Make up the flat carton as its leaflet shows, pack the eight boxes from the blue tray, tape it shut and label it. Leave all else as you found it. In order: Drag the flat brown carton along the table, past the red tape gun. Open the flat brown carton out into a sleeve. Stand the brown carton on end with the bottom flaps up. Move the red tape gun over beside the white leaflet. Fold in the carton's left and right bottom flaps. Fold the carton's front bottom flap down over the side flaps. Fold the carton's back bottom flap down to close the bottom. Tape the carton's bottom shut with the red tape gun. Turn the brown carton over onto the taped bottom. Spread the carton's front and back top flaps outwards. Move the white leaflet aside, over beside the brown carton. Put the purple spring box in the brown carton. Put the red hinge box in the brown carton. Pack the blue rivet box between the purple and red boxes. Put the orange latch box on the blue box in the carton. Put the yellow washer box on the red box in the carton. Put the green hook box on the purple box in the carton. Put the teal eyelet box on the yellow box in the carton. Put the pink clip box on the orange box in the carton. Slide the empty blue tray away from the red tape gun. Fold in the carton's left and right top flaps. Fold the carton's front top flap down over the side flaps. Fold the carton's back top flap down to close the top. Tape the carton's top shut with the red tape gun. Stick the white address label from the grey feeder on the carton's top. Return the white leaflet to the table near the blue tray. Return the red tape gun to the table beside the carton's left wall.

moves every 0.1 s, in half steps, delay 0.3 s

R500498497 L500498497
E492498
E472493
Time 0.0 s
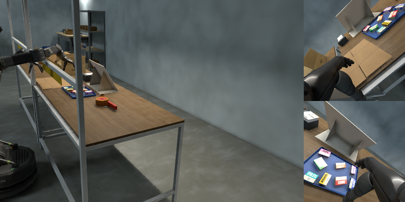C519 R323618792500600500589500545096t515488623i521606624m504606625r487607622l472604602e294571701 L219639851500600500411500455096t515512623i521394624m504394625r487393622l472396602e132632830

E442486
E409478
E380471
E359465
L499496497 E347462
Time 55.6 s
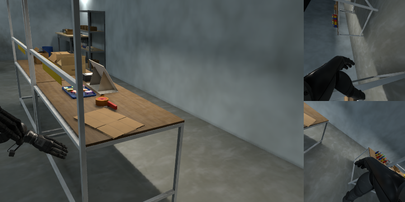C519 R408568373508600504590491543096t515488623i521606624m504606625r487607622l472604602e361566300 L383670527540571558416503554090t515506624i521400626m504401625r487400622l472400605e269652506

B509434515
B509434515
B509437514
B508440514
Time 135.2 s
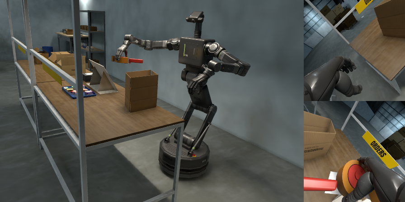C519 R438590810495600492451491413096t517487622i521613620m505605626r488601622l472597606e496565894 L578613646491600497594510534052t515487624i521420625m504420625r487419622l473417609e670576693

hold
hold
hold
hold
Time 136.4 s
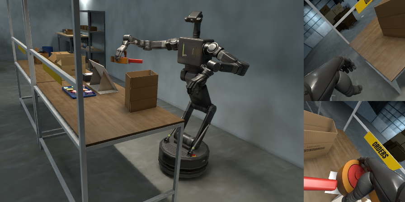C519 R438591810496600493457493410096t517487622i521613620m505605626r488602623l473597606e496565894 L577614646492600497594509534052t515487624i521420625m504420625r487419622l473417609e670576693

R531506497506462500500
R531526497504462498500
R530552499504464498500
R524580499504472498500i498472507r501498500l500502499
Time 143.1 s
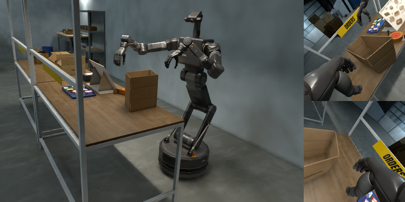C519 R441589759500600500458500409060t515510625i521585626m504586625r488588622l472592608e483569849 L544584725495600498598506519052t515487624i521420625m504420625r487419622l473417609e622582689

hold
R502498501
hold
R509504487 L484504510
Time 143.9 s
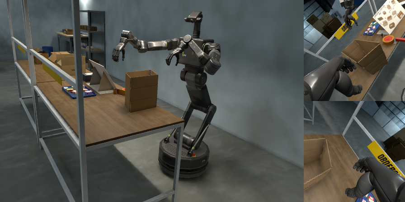C519 R440581749500600500450500414065t515507625i521587626m504587625r488588622l472590609e483562837 L545582738495600499598505518052t515487624i521420625m504420625r487419622l473417609e615575688

R537526426 L456524573
R537524426 L480526583
R537524426 L494528584e449498533
R532536441 L497542566e469498521
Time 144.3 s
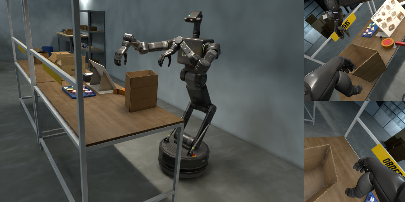C519 R447587734500600500450500413065t515507625i521587626m504587625r488588622l472590609e486563825 L530588748496600499598504518052t515487624i521420625m504420625r487419622l473417609e599577695

R527560471 L493564530e499516507
R524576499 L485576503e520534498
R529570512 L475570492
R540548515 L463548487
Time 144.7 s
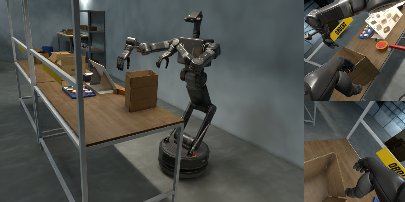C519 R453594721500600500450500413065t515507625i521587626m504587625r488588622l472590609e491564814 L528595763495600499598505518052t515487624i521420625m504420625r487419622l473417609e588577702

R554526517e493524530 L452526485
R560512519 L446514483e491510511
R560514519 L445514482e491514513
R556526521i501496500 L448524477
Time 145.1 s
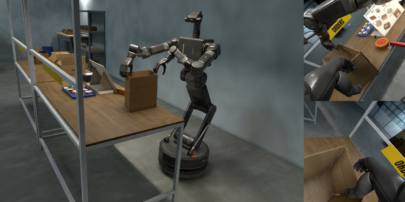C519 R459607723499600500450500414065t515507625i521587626m504587625r488588622l472590609e491573818 L522608761495600499598505518052t515487624i521420625m504420625r487419622l473417609e591583702

R550538524i502493500 L454534477m499497501
R543550523503498497500i502490501 L464546475m499495501
R535560524i502488501 L472556474m499494501
R523570522i501487501 L481564476501500498500m499494501
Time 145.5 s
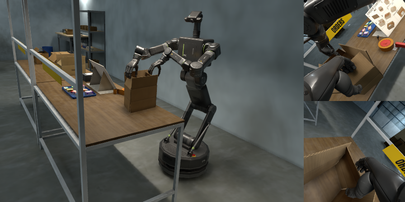C519 R470609726498600499449498414069t515507625i520595625m504587625r488588622l472590609e489577824 L511611757495600499598505517050t515487624i521420625m505424624r488420622l473417609e589585705

R514578520i502487501 L491574479m499493502r500496501
R508574515i502488501 L497570485m500492502
L499548492
R500514500i500499500 Li500498501r500500499
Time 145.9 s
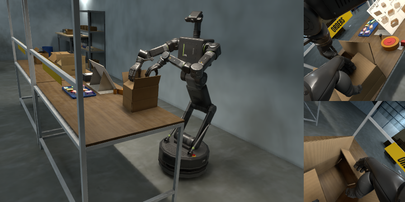C519 R475618731498600497449496414067t515507625i520590625m504588625r488588622l472590609e490583830 L506619753492600498598508517049t515487624i521421625m503423624r487422621l473417609e590588706

Ri499505500 L503504497i500497500m501502499r500501500
Ri499507500 Lt499497500i500500501m500501499r500502500l500501500
R500496500 L503498500t499495500i500501500m500501499r500504500l500503500
R498460493 L503482503t498508501i500489499m500488499r500490499l499492498
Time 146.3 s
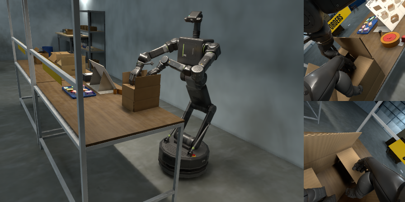C519 R476625732499600499450499414062t515507625i522581626m504587625r488588622l472590609e491587832 L505627752494600499598506517056t516489624i521420626m504415626r487418621l473417609e593592706

R495418488501498498500 L503462505t501532494i500469492m500472494r500466493l498475490
R488390492497490500500 L505448510t500545483i500457485m500457484r500455486l496462480e483472496
R481396507496480502500 L505444512t499536482i500462482m500465484l499471481
R471418525493472502500 L502444510500498500500t498519487m500476486r500483491l500485488
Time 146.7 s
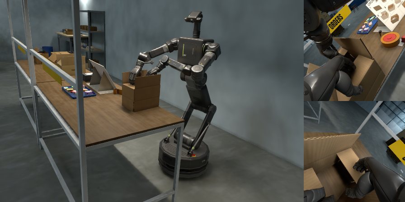C519 R475621731500600500450500413065t515507625i521587626m504587625r488588622l472590609e491586831 L505625752495600499598505517065t515493625i521415625m504411625r487415621l472414609e593592706

R465440536490466502500 L499446504500496500500t499507493i500491494m500491494r500491494l500492491
R461452543490464502500 L492454491501490498500m500498499l499495494
R461454543490464502500 L484462479501486498500
R462458541490462502500 L479474469500484497500m500502501
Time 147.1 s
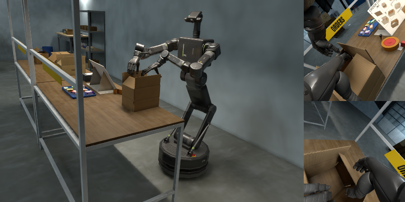C519 R471602733499600496463496407065t515507625i521587626m504587625r488588622l472590609e487577832 L505614753495600499598505518096t514535608i521371607m504369607r487374608l470379588e589586706

R464462543490462502500 L477484465500482497500
R467470545493462502500 L479492463501482498500
R470478548492462501500e495488522 L479494463501482498500
R474488549493462499500 L480494465501482498500
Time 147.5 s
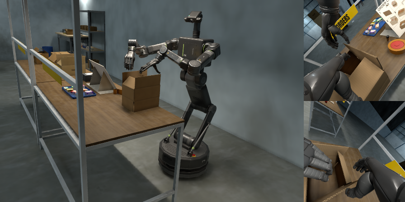C519 R463594741500599489489489401065t515507625i521587626m504587625r488588622l472590609e485574840 L502608749496600499596504527096t515536606i521370607m504369608r487370604l470377586e586582706

R475496555493462499500 L479492463500482500500
R478502557493462499500 L479492463500482500500
R479506556493462499500 L479494463498482499500e486482504
R479506553494462498500 L477494465500482497500
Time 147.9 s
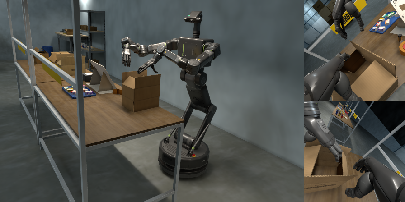C519 R456590751503599484515483402065t515507625i521587626m504587625r488588622l472590609e484572845 L497607742498600500592502539096t515536606i521370607m504370608r487370604l470377585e584580707

R479504553494462498500 L477494465501484498500
R480504554494460498500 L479492463501484498500
R482504553494464498500 L480492465500484500500
R490502533496476499500 L490494478500488500500
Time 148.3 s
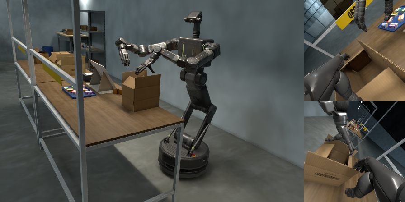C519 R451592762510598480539478411065t515507625i521587626m504587625r488588622l472590609e484573846 L492606735500600500586500551096t515536606i521370607m504370608r487370604l470377585e581578708

hold
R504498501 L503498500
hold
L503498500
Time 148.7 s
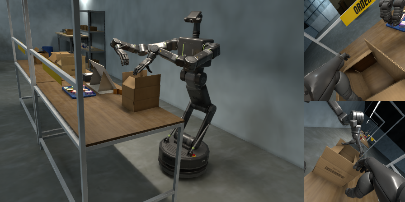C519 R448593770515596479556474422065t515507625i521587626m504587625r488588622l472590609e483570843 L488605729500600500581499558096t515536606i521370607m504370608r487370604l470377585e578576710

hold
hold
R506496500
hold
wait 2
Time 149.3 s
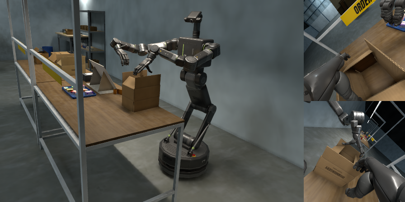C519 R448593770515597479556474422065t515507625i521587626m504587625r488588622l472590609e483569842 L488605729500600500581500558096t515536606i521370607m504370608r487370604l470377585e578576710

R509512489500498500500 L503532500500496500500
R515526479 L502564501500492500500
R519536471500496500500 L502578501500492500500
R519534471 L503562500
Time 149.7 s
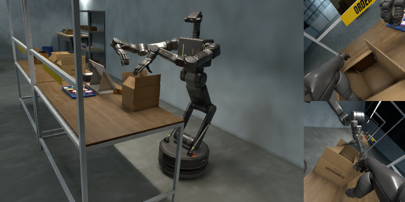C519 R448593770515597479556474422065t515507625i521587626m504587625r488588622l472590609e483570843 L488605729500600500581500559096t515536606i521370607m504370608r487370604l470377585e578576710

R519532471500496500500 L503556500
R518532473 L504556501e508522506
R518534473 L504558501e506522508
R518532473500498500500 L503556500m501501501e506522508
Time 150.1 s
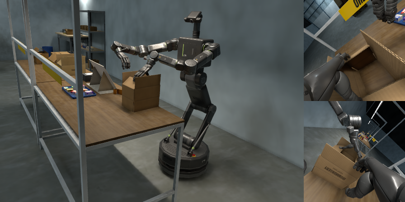C519 R451600765516597479558474423065t515507625i521587626m504587625r488588622l472590609e484573840 L488619729500600500579500562096t515537606i521370607m504369607r487370604l470377585e579582712

R527524465 L503542500i500501501m501501502
R533514458502498504500 Lt501499501
R536516454508500506500 Lm501502503
R538522456511500509500e504502483 Lm501503503
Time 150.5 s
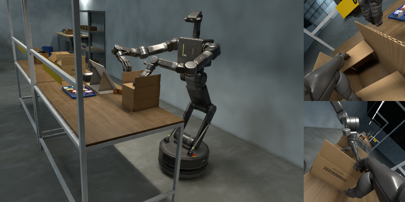C519 R454607759516597480560474424065t515507625i521587626m504587625r488588622l472590609e486575836 L488629729499600499579501562096t515537606i521370607m504368606r487370604l470377585e581586713

R536530457512500510500m500503500
R534536460514500512500 Li500500499m502504503
R527546468515500510500m500505501 Lt503499501
R521554476515500510500
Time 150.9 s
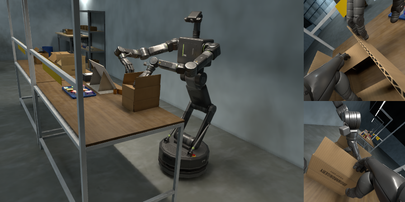C519 R461611751512598484561480423064t515507625i521587626m504584625r488588622l472590609e487577832 L488630729500600499578501562096t514537606i521371608m503368607r487370604l470376585e581587714

R516558485512500508500i500503500m500503501 Lm502505503
R509556492509500508500i500503500m500502500 Lt504499501
R504538498508500506500
hold
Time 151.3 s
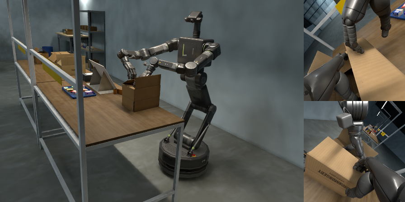C519 R465619745506600492561490422065t515507625i521586625m504588625r488588622l472590609e489579828 L488630729500600500578501562096t514537606i521371607m504368608r487370604l470376585e581587714

Rm499502501
Rm499501501 Lm501505502
Lt503499502
L503482503t501494506i500505505m500508506r500505505l502506506
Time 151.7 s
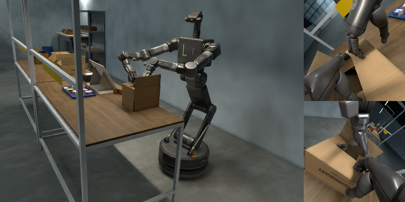C519 R466623744504600494562493422066t515507625i521588625m504588625r488588622l472590609e490580826 L488630729500600500579501562096t515537606i521371607m504369608r487370604l470376585e581587714

L503436503t500488510i500511510m500512510r500511509l502510511
L502398501t500488509i500511509r500512510l502512511
L501380498t500490507i500512509m500512509r500512509l500512509e482442487
Rm499500502 L506388500500506500500t500494504i500513508m500512508r500512508l500511508e487442484
L513406500500518500500t500496502i500512507m500512507r500513507l500510507
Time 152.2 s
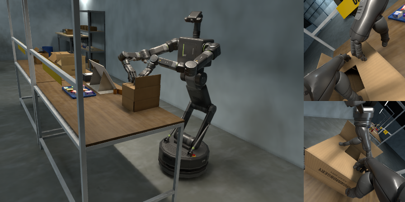C519 R466623744504600494562493422067t515507625i521588625m504589625r488588622l472590609e490580826 L488623729500600500579500562096t515529613i521377613m504378615r487377611l472384594e580585713

Rm499499502 L518436500500528500500t500497502i500513506m500513504r500513504l500509505
L521464500500534500500t500495502i500512503m500513501r500512502l500508504
Ri500499500 L523484501500538500500t500493504i500510501m500512500r500512500l500507503
L523492501501540498500t500492504i500509500m500512500r500512500l500501501
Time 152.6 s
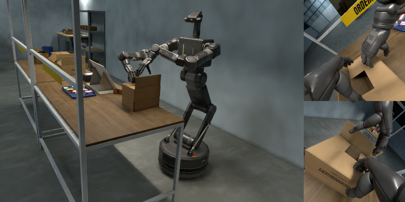C519 R466623744504600494562493422067t515507625i521588625m504588625r488588622l472590609e490580826 L489603730500600500583500556096t515521618i521392623m504392625r487392621l472398603e578575710

Rm498500502 L523490501501542498500t500489504i500511500m500513500r500511500l500502501
L521490503502540501500t500488502i500513500m500512500r500512500l501506502
L523490501502540501500t500490501i500512500m500506500r500505500l501508503
L523490501500540500500t500490500i500505500m500505500r500505500l500510502
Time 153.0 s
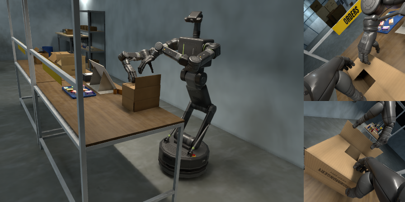C519 R466623744504600494562493422066t515507625i521588625m504587625r488588622l472590609e490581826 L493599730500600500595500532091t515513623i521406625m504408625r487408622l472404607e584574705

L524490502500540500500t500488500i500503500r500503500
L523490504500540500500t500488500
L524490502501540498500t500499500r500502500l500501500
Rm499500501 L523490501500540500500t501488500i500508500m500505500l500501500
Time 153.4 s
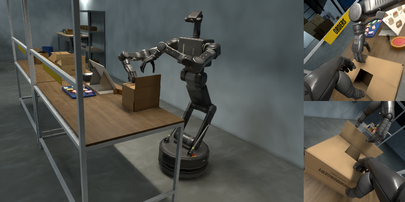C519 R466623744504600494562493422066t515507625i521588625m504587625r488588622l472590609e490581826 L498597730500600500600500504066t515499624i521418625m504418625r487416622l473414610e589575700

L523492501500540500500t500498500i500501500m500501500
L523492501500540500500t500496500i500499500
L521490503501540498500t499500500
Rm499501502 L521490503501540498500
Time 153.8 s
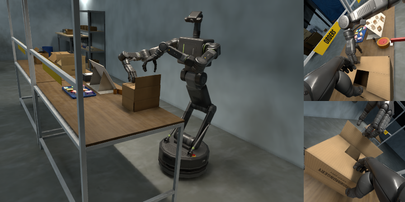C519 R466623744504600494562493422066t515507625i521588625m504587625r488588622l472590609e490581826 L502596731500600500597500476051t515488625i521423625m505421625r488419622l472417610e593575698

L521488503500538500500t500499500
L523490501500540500500
L524490502500540500500
L523490504500540500500e500490497
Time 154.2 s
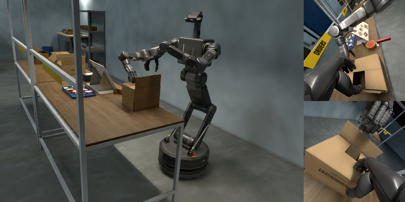C519 R466623744504600494562493422066t515507625i521588625m504587625r488588622l472590609e490581826 L506594731500600500587500450052t515487625i521420625m505420625r488419622l472417610e595574697

L521498500500536500500
L520514496500528500500
L519536490500516500500
L516558487500508500500
